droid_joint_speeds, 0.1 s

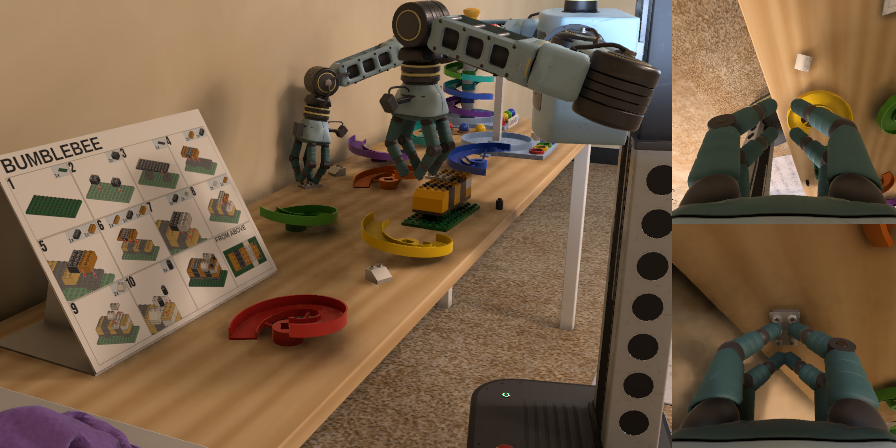R joints 90 24 -110 59 -77 62 76, 621 -154 26, 14 14 -98, -72 69 -1, 6, tips 18 -10 132, 19 12 131, -19 6 130, -19 -5 130. L joints 100 103 -84 130 -80 103 -1, 310 389 190, -1 -2 -100, 87 -50 0, 13, tips 19 14 131, 19 -15 131, -19 -14 131, -19 14 131. Torso joints 569. Base. Camera 188 1657 492, 19 -94 -30, -98 -20 0

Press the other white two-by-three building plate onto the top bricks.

[0.06, 0.02, 0.01, 0.04, 0.01, 0.05, 0.02, 1.00, 0.000, 0.000, 0.000, 0.000, 0.000, 0.000, 0.000, 0.000, 0.000, 0.000, 0.000, 0.000, 0.00, 0.00, 0.00, 0.00, 0.00, 0.00, 0.00, 0.88, 0.000, 0.000, 0.000, 0.000, 0.000, 0.000, 0.000, 0.000, 0.000, 0.000, 0.000, 0.000, 0.000, 0.000, 0.000, 0.00]
